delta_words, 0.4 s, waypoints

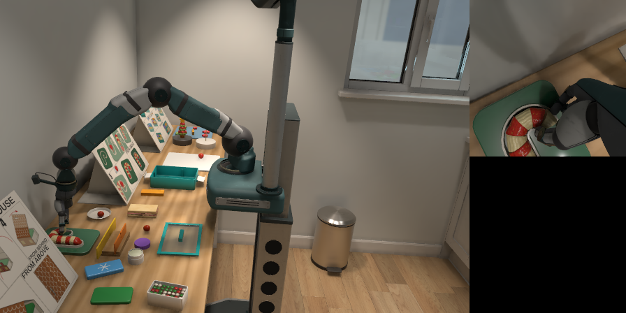R -516 724 1145, 16 80 -58, -29 60 74, 2, tips 16 43 123, 16 77 108, 6 44 74. Base. Camera 1621, 2 36 93, 100 -6 0

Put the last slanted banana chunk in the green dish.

R down 1 tipaway 0 open 2t504493501i500499500m500500500 B500500500
